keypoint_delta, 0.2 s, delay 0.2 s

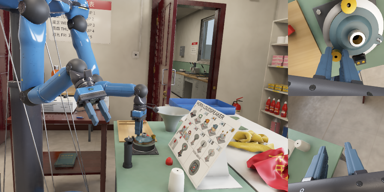R -131 217 714, 51 69 -51, -77 11 -63, 35. L -8 409 1147, 0 100 0, -34 0 -94, 19. Base. Camera 493, 1 18 98, 100 -5 0

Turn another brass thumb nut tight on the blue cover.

R500500500 L499499500495501486506500514 B500500500
